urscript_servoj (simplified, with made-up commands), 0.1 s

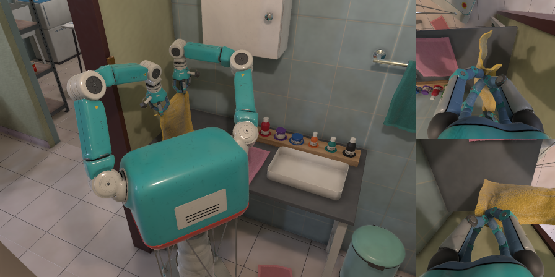R joints 128 56 -97 81 124 -96 -31, 493 -201 280, 2 -4 -100, 19 98 -4, 0, tips 0 4 120, 8 0 122, 0 12 119, -9 0 118. L joints 156 31 -113 91 -29 63 146, 376 -42 279, 15 -14 -98, 18 98 -11, 0, tips 0 -2 120, 13 0 121, 0 -9 117, -7 0 121. Torso joints 323. Base. Camera -824 296 1020, 73 -34 -59, -45 -89 -3
right: servoj([2.2341, 0.9728, -1.6998, 1.4175, 2.1565, -1.6699, -0.5358])
right: rq_move(255)
right: set_thumb([0.000, 0.004, 0.120])
right: set_index([0.008, 0.000, 0.122])
right: set_middle([0.000, 0.012, 0.119])
right: set_ring([-0.009, 0.000, 0.118])
left: servoj([2.7217, 0.5464, -1.9758, 1.5924, -0.5062, 1.1014, 2.5431])
left: rq_move(255)
left: set_thumb([0.000, -0.002, 0.120])
left: set_index([0.013, 0.000, 0.121])
left: set_middle([0.000, -0.009, 0.117])
left: set_ring([-0.007, 0.000, 0.121])
set_torso([0.323])
set_base([0.000, 0.000, 0.0000])

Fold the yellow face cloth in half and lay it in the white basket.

right: servoj([2.2411, 0.9825, -1.6971, 1.4410, 2.1612, -1.6705, -0.5050])
right: rq_move(254)
right: set_thumb([0.000, 0.019, 0.108])
right: set_index([-0.021, 0.000, 0.100])
right: set_middle([0.000, -0.008, 0.106])
right: set_ring([0.009, 0.000, 0.105])
left: servoj([2.7280, 0.5527, -1.9707, 1.6014, -0.5099, 1.1116, 2.5308])
left: set_thumb([0.000, -0.019, 0.106])
left: set_index([-0.014, 0.000, 0.102])
left: set_middle([0.000, 0.008, 0.107])
left: set_ring([0.020, 0.000, 0.100])
